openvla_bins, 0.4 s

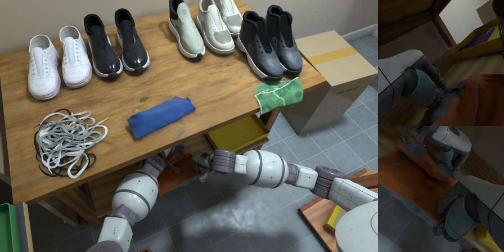R 58 211 1195, 5 63 78, -55 -63 55, 29, tips 21 33 153, 30 82 154, 6 83 155. L -80 82 1288, 10 12 99, -23 97 -9, 0, tips 20 -56 150, 33 -62 154, 6 -62 154. Base. Camera 1495, 1 -56 -83

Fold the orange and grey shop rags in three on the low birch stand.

128 128 128 128 128 128 61 128 128 128 128 128 128 128 127 128 127 128 128 128 128 128 0 128 128 128 128 128 128 128 128 128 128 128 128
